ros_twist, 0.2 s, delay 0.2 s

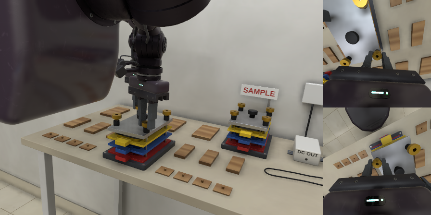R 366 -46 121, 0 0 -100, 32 95 0, 27. L 490 54 121, 0 0 -100, 33 95 0, 27. Base. Camera -201 -371 354, 86 43 -28, 46 -89 6

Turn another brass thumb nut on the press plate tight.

right_twist: {linear: {x: -0.002, y: -0.004, z: -0.001}, angular: {x: -0.01, y: 0.00, z: -2.21}}
right_gripper: {position: 0.000}
left_twist: {linear: {x: 0.000, y: 0.000, z: 0.000}, angular: {x: -0.03, y: -0.03, z: -2.21}}
left_gripper: {position: 0.000}
cmd_vel: {linear: {x: 0.000, y: 0.000}, angular: {z: 0.00}}
